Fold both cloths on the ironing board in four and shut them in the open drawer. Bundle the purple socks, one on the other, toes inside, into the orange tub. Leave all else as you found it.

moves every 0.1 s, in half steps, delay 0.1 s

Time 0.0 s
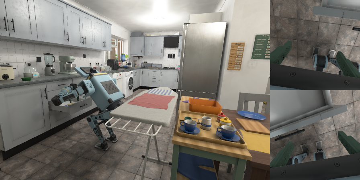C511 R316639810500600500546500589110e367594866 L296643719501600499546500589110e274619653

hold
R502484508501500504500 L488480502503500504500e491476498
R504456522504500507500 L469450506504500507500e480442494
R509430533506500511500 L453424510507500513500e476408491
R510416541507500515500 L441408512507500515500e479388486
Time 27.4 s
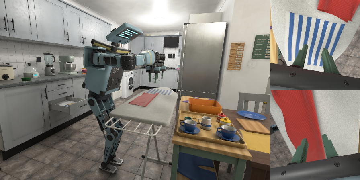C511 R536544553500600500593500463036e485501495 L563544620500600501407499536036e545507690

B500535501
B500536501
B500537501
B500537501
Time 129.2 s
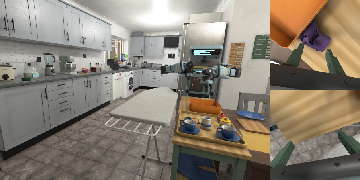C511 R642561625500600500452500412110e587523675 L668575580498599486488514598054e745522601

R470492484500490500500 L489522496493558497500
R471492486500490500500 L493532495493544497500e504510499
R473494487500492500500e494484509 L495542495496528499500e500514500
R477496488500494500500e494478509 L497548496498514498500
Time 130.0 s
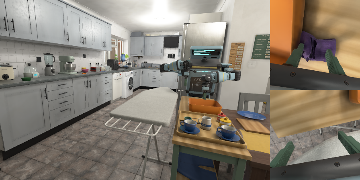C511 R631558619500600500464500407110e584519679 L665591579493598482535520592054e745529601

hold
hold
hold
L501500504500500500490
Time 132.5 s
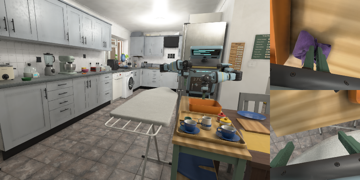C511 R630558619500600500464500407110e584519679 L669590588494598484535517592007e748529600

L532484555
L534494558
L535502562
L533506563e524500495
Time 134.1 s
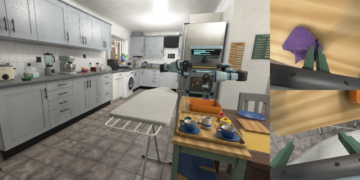C511 R630558619500600500464500407110e584519679 L684592616493598483535519592007e758529597

hold
hold
hold
L503498505
L504498511
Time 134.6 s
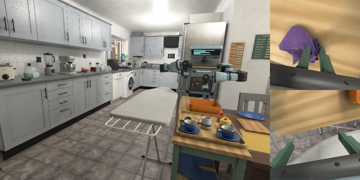C511 R630558619500600500464500407110e584519679 L684593617493598482535519592022e758530597

L505498513
L505498515
L504498509
hold
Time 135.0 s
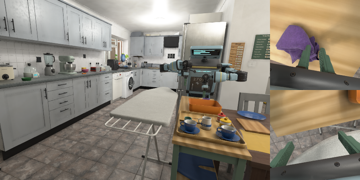C511 R630558619500600500464500407110e584519679 L685592620493598482535519592022e758530597

hold
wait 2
R530516486502504500460 L510466498498500500540
R559534471502508500460 L523434493500500500540
R582546461504512499460 L549424480505500503540e565454491
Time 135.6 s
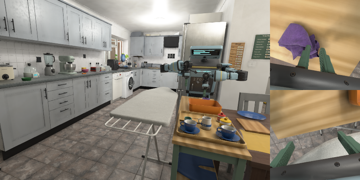C511 R634561617501600501462501407100e586520677 L686587620492598481535520591030e759529597

R591550457504514497460 L569432468509502506540e601462494
R597554456504514497468 L583446458514502509540e625482503
R597554456504514497500 L590462451517502511540e644494513
R597556456504514497500 L595470448518502511529
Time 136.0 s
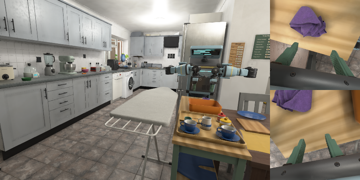C511 R654572608502600504453504412046e598524663 L702574612487599490535514593088e779521596

R591554457504514497500 L595468448519502512500
R574554464504512497500 L594468450519502512500
R552554475502510500500e550522475 L592470451517502511500
R528556486e528522488 L579474457514502509500
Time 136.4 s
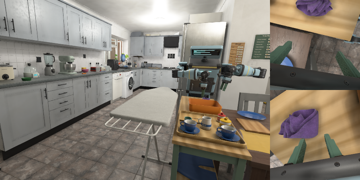C511 R672584599504600507445508417046e615531651 L723567601477597504535505593110e809522604

R513554493e514526497 L561480467512500508500
R504556499e506528501 L533490481
R500548498500500498500
R498532500
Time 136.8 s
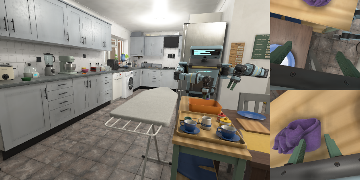C511 R675596598504600507444508418046e620536650 L734563595472595510536500593110e821522612

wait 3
L500500500
R500502500
R500504500
hold
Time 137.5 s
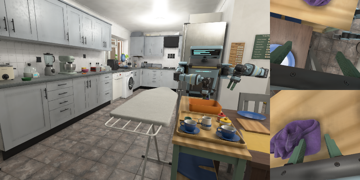C511 R675598598505600507444508418046e620539650 L734563595473596510535500593110e821522612

R500504500
R500504502500500500491
R503504504
R504504507500500500484
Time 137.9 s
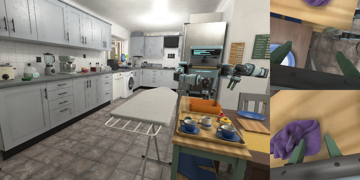C511 R675599598505600507444508418044e620539650 L734563595473596510535500593110e821522612

R504504507
R503504505500500502490
R506504507
R504506507498500500491
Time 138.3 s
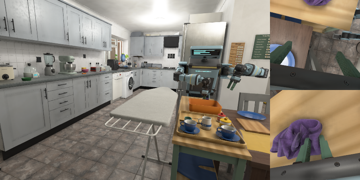C511 R676599599505600507444508418019e620539650 L734563595473596510535500594110e821522612

R504506507
R504506507500500500494
R506506507502502502494
R503506505
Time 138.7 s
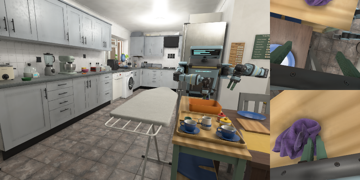C511 R677599601505600506444508418008e619539650 L734563595473596510535500594110e821522612

R501506504500500500500
hold
R500506502
hold
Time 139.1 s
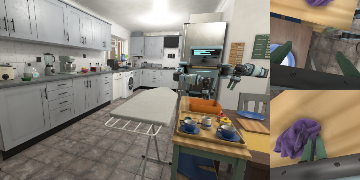C511 R677599601505600506443508418008e619539650 L734563595473596510535500594110e821522612

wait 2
R498472500498502502500
R498442502495506505500
R499424504493510506500
R502418508495512505500
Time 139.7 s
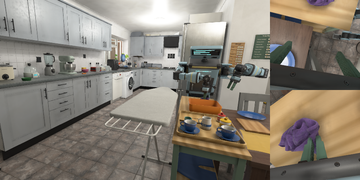C511 R677591602502600504441504420007e618536650 L734563595473596510535500594110e821522612

R508418517497512505500e497454496
R513420526496514503500e496452499
R517424533498516502500
R520428539500518500500
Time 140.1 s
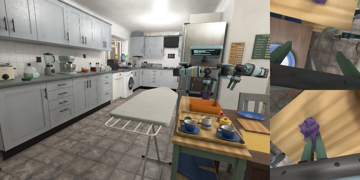C511 R679573606500600500433500426007e617527650 L734563595472596510535500594110e821522612

R525432544500518500500
R525434544500518500500e504458499
R525440542502518500500e506444501
R519448535502514500500e507446503
